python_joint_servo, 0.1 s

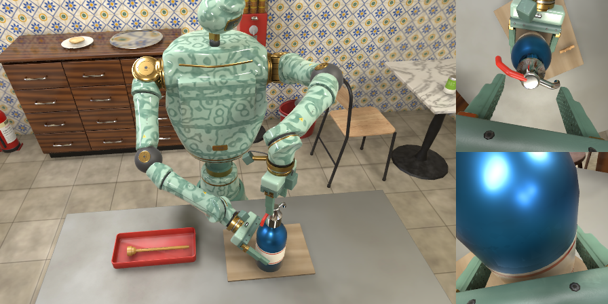R joints 56 7 -83 63 -144 9 16, 567 130 79, 52 77 -38, 83 -56 0, 91. L joints 114 16 -116 65 146 -98 124, 563 129 294, 1 1 -100, -78 63 0, 68. Torso joints 432. Base. Camera 1180 -52 991, -77 6 -64, 9 100 -1
right.servo_j([0.981, 0.120, -1.452, 1.095, -2.509, 0.155, 0.280])
right.gripper.move(0.091)
left.servo_j([1.994, 0.274, -2.023, 1.131, 2.553, -1.715, 2.159])
left.gripper.move(0.068)
torso.move(0.432)
base.move(0.000, 0.000, 0.000)

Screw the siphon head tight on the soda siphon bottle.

right.servo_j([0.979, 0.118, -1.454, 1.090, -2.507, 0.148, 0.280])
right.gripper.move(0.081)
left.servo_j([1.998, 0.263, -2.068, 1.140, 2.553, -1.668, 2.627])
torso.move(0.433)
